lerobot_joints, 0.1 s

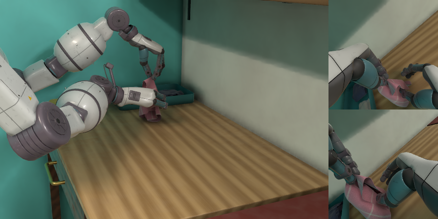R joints 44 1 -68 80 -34 -61 148, 719 281 97, 61 66 -44, 74 -67 1, 36, tips 21 30 153, 30 86 155, 6 87 154. L joints 31 16 1 106 14 -85 -2, 722 317 190, 8 7 -99, -100 6 -8, 0, tips 16 -50 153, 29 -60 153, 10 -66 157. Torso joints 552. Base. Camera 288 -1158 543, 30 91 -30, 95 -31 1
{"right_j1.pos": 43.6, "right_j2.pos": 1.1, "right_j3.pos": -67.7, "right_j4.pos": 79.6, "right_j5.pos": -34.4, "right_j6.pos": -60.8, "right_j7.pos": 148.4, "right_grip.pos": 31, "right_thumb_x.pos": 21.2, "right_thumb_y.pos": 29.6, "right_thumb_z.pos": 153.4, "right_index_x.pos": 29.7, "right_index_y.pos": 86.2, "right_index_z.pos": 154.7, "right_middle_x.pos": 5.8, "right_middle_y.pos": 86.8, "right_middle_z.pos": 154.2, "left_j1.pos": 31.5, "left_j2.pos": 16.0, "left_j3.pos": 1.2, "left_j4.pos": 106.2, "left_j5.pos": 14.1, "left_j6.pos": -85.1, "left_j7.pos": -1.6, "left_grip.pos": 0, "left_thumb_x.pos": 16.0, "left_thumb_y.pos": -49.8, "left_thumb_z.pos": 153.3, "left_index_x.pos": 29.4, "left_index_y.pos": -60.5, "left_index_z.pos": 153.2, "left_middle_x.pos": 9.6, "left_middle_y.pos": -65.5, "left_middle_z.pos": 157.0, "t1.pos": 552.2, "forward.pos": 0.0, "left.pos": 0.0, "turn_left.pos": 0.0}

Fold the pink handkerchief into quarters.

{"right_j1.pos": 43.6, "right_j2.pos": 1.1, "right_j3.pos": -67.7, "right_j4.pos": 79.6, "right_j5.pos": -34.4, "right_j6.pos": -60.8, "right_j7.pos": 148.4, "right_grip.pos": 29, "right_thumb_x.pos": 21.2, "right_thumb_y.pos": 31.6, "right_thumb_z.pos": 153.4, "right_index_x.pos": 29.7, "right_index_y.pos": 84.2, "right_index_z.pos": 154.7, "right_middle_x.pos": 5.8, "right_middle_y.pos": 85.8, "right_middle_z.pos": 154.2, "left_j1.pos": 31.4, "left_j2.pos": 16.0, "left_j3.pos": 1.2, "left_j4.pos": 106.2, "left_j5.pos": 14.1, "left_j6.pos": -85.1, "left_j7.pos": -1.6, "left_grip.pos": 0, "left_thumb_x.pos": 26.0, "left_thumb_y.pos": -88.9, "left_thumb_z.pos": 134.5, "left_index_x.pos": 28.8, "left_index_y.pos": -40.4, "left_index_z.pos": 142.8, "left_middle_x.pos": 6.7, "left_middle_y.pos": -47.5, "left_middle_z.pos": 147.2, "t1.pos": 552.2, "forward.pos": 0.1, "left.pos": 0.1, "turn_left.pos": 0.0}
